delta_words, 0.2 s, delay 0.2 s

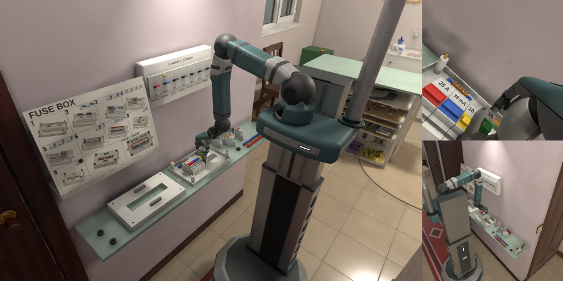R -27 842 1151, -1 100 1, -74 -2 68, 24, tips 15 20 124, 15 73 125, 6 45 63. Base. Camera 936, 1 56 83, 100 -3 0

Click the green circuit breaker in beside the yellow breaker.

R left 4 down 6 near 3 tipaway 0 close 15t502524494i503476494m500500500 B500500500
